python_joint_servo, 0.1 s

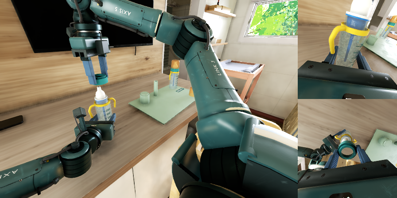R joints 133 40 -107 80 -60 107 -166, 466 -243 211, 0 0 -100, 43 -90 0, 54. L joints 88 -1 -101 98 -1 -51 -84, 471 -238 48, 67 -73 -16, -74 -68 -1, 55. Torso joints 291. Base. Head -49 29. Camera 89 -68 336, 58 -66 -48, -75 -66 0
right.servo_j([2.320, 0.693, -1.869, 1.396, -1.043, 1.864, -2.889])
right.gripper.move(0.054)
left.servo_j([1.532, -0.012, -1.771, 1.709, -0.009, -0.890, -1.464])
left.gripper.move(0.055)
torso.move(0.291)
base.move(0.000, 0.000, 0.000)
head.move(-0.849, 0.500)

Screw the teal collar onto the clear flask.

right.servo_j([2.302, 0.680, -1.861, 1.393, -1.041, 1.853, -2.905])
right.gripper.move(0.049)
left.servo_j([1.531, -0.010, -1.773, 1.711, -0.009, -0.890, -1.464])
left.gripper.move(0.041)
